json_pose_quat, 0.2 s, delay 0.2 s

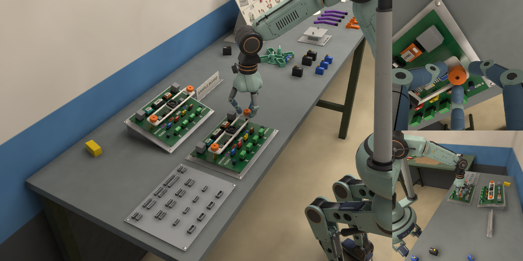R 285 388 69, -1 0 -100, -74 -67 0, 33, tips 0 -24 146, 21 13 147, -21 12 146. Base. Camera -500 1229 820, 64 -50 -59, -65 -76 -6
{"arm": {"position": [0.285, 0.388, 0.069], "rotation": [0.000, 0.915, -0.404, -0.003], "gripper": 0.033, "thumb": [0.000, -0.024, 0.146], "index": [0.021, 0.013, 0.147], "middle": [-0.021, 0.012, 0.146]}, "base": [0.000, 0.000, 0.000]}

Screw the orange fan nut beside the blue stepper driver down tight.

{"arm": {"rotation": [0.000, 0.911, -0.413, -0.003], "gripper": 0.021, "thumb": [0.000, -0.018, 0.146], "index": [0.015, 0.009, 0.146], "middle": [-0.016, 0.009, 0.146]}}
